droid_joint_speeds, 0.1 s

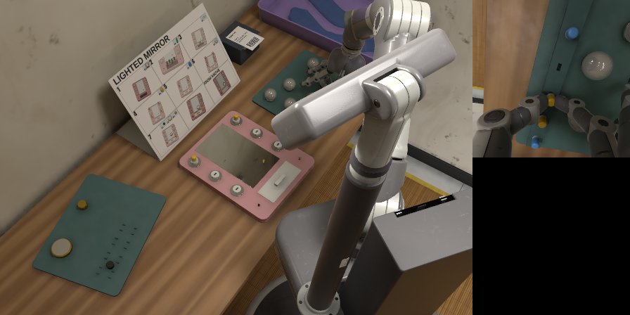R joints 31 47 10 89 -18 50 -80, 630 -241 49, 5 4 -100, 69 72 6, 6, tips 0 -16 175, 30 110 169, 0 14 177, -30 110 169. Torso joints 734. Base. Camera -357 430 1270, 55 -18 -81, -31 -95 0

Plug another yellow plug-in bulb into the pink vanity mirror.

[0.00, -0.32, 0.03, 0.02, -0.05, 0.36, -0.11, 1.00, 0.000, 0.000, 0.000, 0.000, 0.000, 0.000, 0.000, 0.000, 0.000, 0.000, 0.000, 0.000, 0.000, 0.000, 0.000, 0.00]
